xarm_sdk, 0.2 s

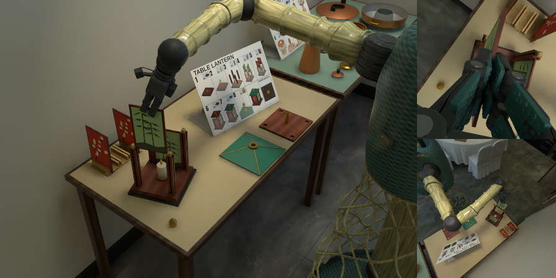R 758 -449 398, 31 -26 -91, -66 -75 -1, 3. Base. Camera 1037 708 1222, -30 -72 -63, -92 39 -1
arm.set_servo_cartesian([757.6, -449.0, 398.4, -179.7, -24.0, -41.2])
arm.set_gripper_position(26)
base.move(0.0, 0.0, 0.0)

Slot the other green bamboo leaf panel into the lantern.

arm.set_servo_cartesian([758.3, -448.9, 385.8, -179.6, -24.0, -41.2])
arm.set_gripper_position(0)
base.move(0.1, 0.0, 0.0)
